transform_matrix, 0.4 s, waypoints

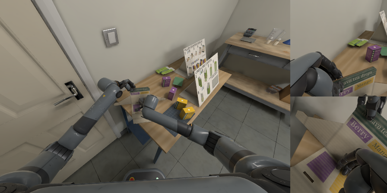R 562 -7 19, 1 -1 -100, 96 29 1, 68, tips 15 3 124, 27 89 125, 6 86 125, -16 90 121. L 627 57 150, 2 -58 -81, -100 1 -3, 0, tips 19 -47 119, 25 -61 125, 6 -59 124, -13 -56 121. Base. Camera 126 -3 639, 66 -3 -75, -4 -100 0
right matrix: -0.292 0.956 0.013 0.562 0.956 0.292 -0.007 -0.007 -0.010 0.010 -1.000 0.019; gripper: 0.068; thumb: 0.015 0.003 0.124; index: 0.027 0.089 0.125; middle: 0.006 0.086 0.125; ring: -0.016 0.090 0.121
left matrix: -0.023 -1.000 0.022 0.627 -0.812 0.006 -0.583 0.057 0.583 -0.031 -0.812 0.150; gripper: 0.000; thumb: 0.019 -0.047 0.119; index: 0.025 -0.061 0.125; middle: 0.006 -0.059 0.124; ring: -0.013 -0.056 0.121
base: 0.000 0.000 0.000

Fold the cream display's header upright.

right matrix: -0.278 0.961 -0.007 0.609 0.961 0.278 -0.008 -0.006 -0.005 -0.009 -1.000 0.011; thumb: 0.017 0.004 0.124; middle: 0.006 0.090 0.125; ring: -0.017 0.090 0.121
left matrix: -0.022 -1.000 0.018 0.665 -0.812 0.007 -0.583 0.058 0.583 -0.027 -0.812 0.148; thumb: 0.022 -0.068 0.107; index: 0.023 -0.040 0.115; middle: 0.006 -0.051 0.120; ring: -0.013 -0.053 0.120
